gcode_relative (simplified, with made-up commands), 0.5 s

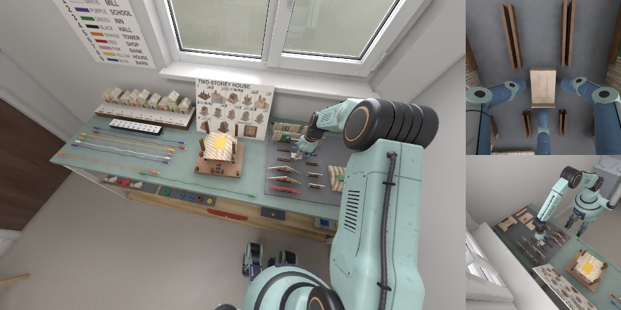R 563 -32 771, 0 0 -100, 86 -51 0, 57, tips 0 -36 147, 32 18 146, -32 19 147. Base. Camera 43 224 1478, 53 11 -84, 21 -98 0

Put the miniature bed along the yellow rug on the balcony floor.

G91 G1 X-0.1 Y0.2 Z-7.3 A0.0 B0.0 C0.0 S43.0
M100 (thumb) 0.0 8.7 0.1
M100 (index) -7.6 -4.0 0.1
M100 (middle) 8.0 -4.7 -0.2
